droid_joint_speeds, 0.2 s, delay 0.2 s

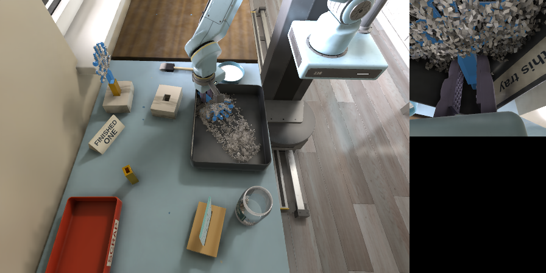R joints 77 54 28 87 -42 54 83, 357 -500 18, 4 4 -100, 68 -73 0, 17. Torso joints 486. Base. Camera 865 -498 614, -51 0 -86, -2 100 1

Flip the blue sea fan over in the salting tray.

[0.00, 0.00, 0.00, 0.00, 0.00, 0.00, 0.00, 1.00, 0.000, 0.000, 0.000, 0.00]
